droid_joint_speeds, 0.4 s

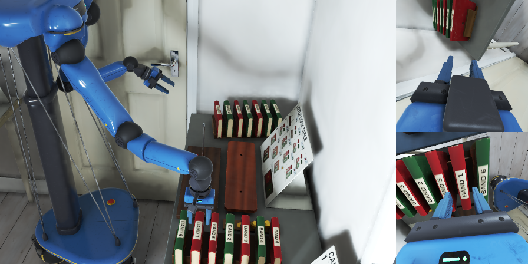R joints 42 45 56 0 -101 -123, 525 -619 172, 0 0 -100, -99 15 0, 48. L joints 4 -29 140 3 -57 -94, 430 228 220, 81 0 -58, -58 -1 -81, 42. Torso joints 681. Base. Camera 440 -1606 1209, 6 82 -57, 100 -6 2

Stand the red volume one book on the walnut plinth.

[0.01, 0.00, -0.06, 0.00, 0.06, -0.01, 0.48, 0.01, 0.00, 0.00, 0.01, 0.00, -0.01, 0.55, 0.000, 0.000, 0.000, 0.000]
